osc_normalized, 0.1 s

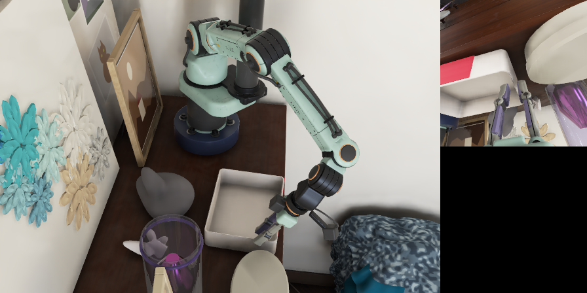R 147 374 68, 32 -37 -87, 75 66 0, 14. Camera 615 806 866, -47 -57 -67, -78 62 2

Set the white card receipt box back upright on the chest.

[0.003, -0.004, 0.117, 0.000, 0.000, 0.000, 0.70]
